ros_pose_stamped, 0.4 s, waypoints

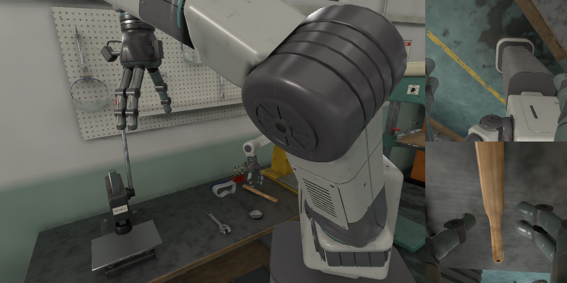R 295 -622 80, -17 12 -98, -57 -82 0, 44, tips 0 -31 145, 12 30 146, -12 30 146. L 406 257 699, 0 0 -100, 0 -100 0, 126, tips 0 75 145, 12 -74 147, -12 -74 147. Camera 147 653 781, 30 -90 -31, -95 -30 -5
right_pose: {position: {x: 0.2951, y: -0.6223, z: 0.0800}, orientation: {x: -0.950, y: 0.296, z: 0.098, w: 0.032}}
right_gripper: {position: 0.0441}
right_thumb: {thumb_x: 0.0000, thumb_y: -0.0313, thumb_z: 0.1454}
right_index: {index_x: 0.0115, index_y: 0.0299, index_z: 0.1465}
right_middle: {middle_x: -0.0115, middle_y: 0.0299, middle_z: 0.1465}
left_pose: {position: {x: 0.4061, y: 0.2568, z: 0.6991}, orientation: {x: -1.000, y: 0.000, z: 0.001, w: 0.000}}
left_gripper: {position: 0.1261}
left_thumb: {thumb_x: 0.0000, thumb_y: 0.0752, thumb_z: 0.1454}
left_index: {index_x: 0.0115, index_y: -0.0741, index_z: 0.1465}
left_middle: {middle_x: -0.0115, middle_y: -0.0741, middle_z: 0.1465}

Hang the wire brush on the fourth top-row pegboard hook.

right_pose: {position: {x: 0.2983, y: -0.6210, z: 0.0345}, orientation: {x: -0.950, y: 0.294, z: 0.100, w: 0.031}}
right_gripper: {position: 0.0445}
right_thumb: {thumb_x: 0.0000, thumb_y: -0.0316, thumb_z: 0.1454}
right_index: {index_x: 0.0115, index_y: 0.0302, index_z: 0.1465}
right_middle: {middle_x: -0.0115, middle_y: 0.0302, middle_z: 0.1465}
left_pose: {position: {x: 0.4062, y: 0.2567, z: 0.6991}, orientation: {x: -1.000, y: 0.000, z: 0.000, w: 0.000}}
